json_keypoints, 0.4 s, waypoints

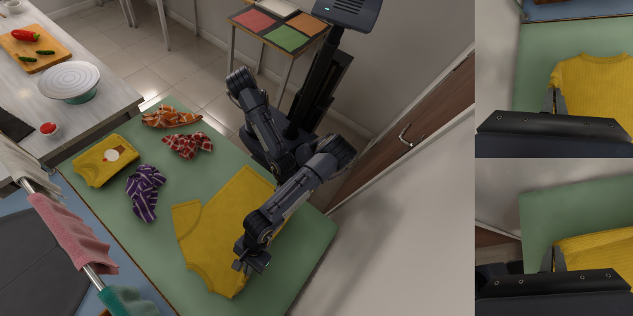R 343 229 874, 5 50 -86, 100 -10 0, 4. L 662 247 922, 35 24 -90, 1 -97 -26, 3. Base. Camera 770 219 1747, -43 -29 -86, -65 75 7
{"right": {"points": [337.7, 168.9, 977.2, 331.7, 230.5, 873.8, 355.1, 228.2, 873.7]}, "left": {"points": [619.4, 218.1, 1030.6, 661.6, 236.0, 919.1, 661.4, 258.2, 925.0]}, "base": [0.0, 0.0, 0.000]}

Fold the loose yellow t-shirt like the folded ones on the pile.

{"right": {"points": [338.9, 134.8, 974.5, 331.4, 202.2, 874.8, 354.1, 200.6, 874.6]}, "left": {"points": [622.2, 152.5, 1028.4, 661.6, 182.7, 918.5, 661.3, 204.0, 926.7]}}
